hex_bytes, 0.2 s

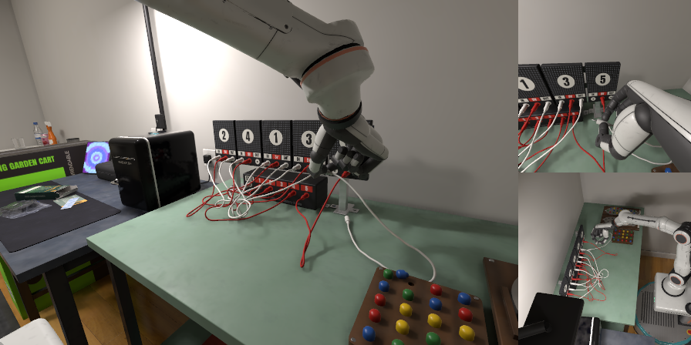R 143 168 542, -24 85 47, 88 -1 47, 0, tips 24 52 155, 27 77 157, 9 64 90, -14 61 80, -31 60 72. Base. Camera 1097, -2 28 96, 100 6 0

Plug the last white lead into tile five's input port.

8277F380C7D380684CFF8800800800800800800800800800800800800800800800800800800
